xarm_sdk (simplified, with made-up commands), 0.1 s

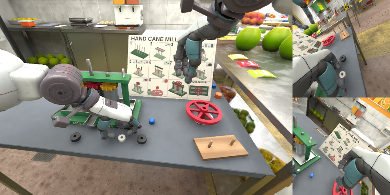R 667 -63 216, 0 0 -100, 97 26 0, 29, tips 21 34 153, 34 82 154, 9 83 154. L 560 139 12, 1 0 -100, -39 92 0, 21, tips 24 -29 133, 26 -86 135, 9 -54 93. Base. Head 7 36. Camera 278 11 396, 80 11 -59, 13 -99 0
right.set_servo_cartesian([666.7, -63.3, 215.7, 179.9, 0.0, 105.0])
right.set_gripper_position(204)
right.move_thumb(21.2, 33.7, 153.0)
right.move_index(33.9, 82.4, 154.3)
right.move_middle(8.9, 82.8, 153.9)
left.set_servo_cartesian([559.8, 139.1, 11.6, 180.0, 0.5, -156.9])
left.set_gripper_position(147)
left.move_thumb(24.0, -29.4, 133.5)
left.move_index(25.6, -86.3, 135.2)
left.move_middle(8.8, -54.4, 92.6)
base.move(0.0, 0.0, 0.0)
head.move(7.5, 36.0)

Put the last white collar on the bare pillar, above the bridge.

right.set_servo_cartesian([666.7, -63.3, 215.6, 179.9, 0.0, 105.0])
right.set_gripper_position(206)
right.move_thumb(21.4, 33.4, 153.1)
right.move_index(33.8, 82.3, 154.3)
right.move_middle(8.9, 82.9, 153.9)
left.set_servo_cartesian([558.9, 138.5, 9.6, 180.0, 0.5, -156.9])
left.set_gripper_position(149)
left.move_thumb(24.1, -29.0, 133.1)
left.move_index(25.6, -86.3, 135.1)
left.move_middle(8.8, -54.4, 92.1)
base.move(0.0, 0.1, 0.0)
head.move(7.7, 36.0)
